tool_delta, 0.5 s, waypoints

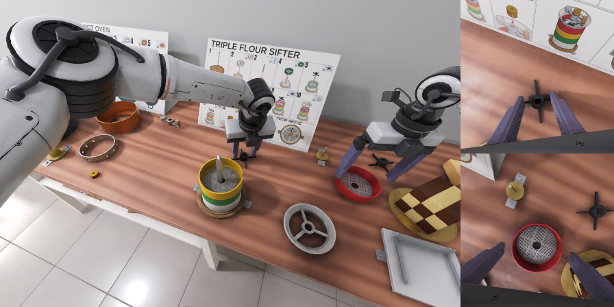R 378 420 300, 1 100 0, 100 -1 -8, 128. L 47 460 417, -4 97 25, 99 0 15, 52. Base. Camera 1287, 0 74 67, 100 0 0

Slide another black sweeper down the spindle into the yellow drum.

R500500500 L499500503500500500471 B500500501
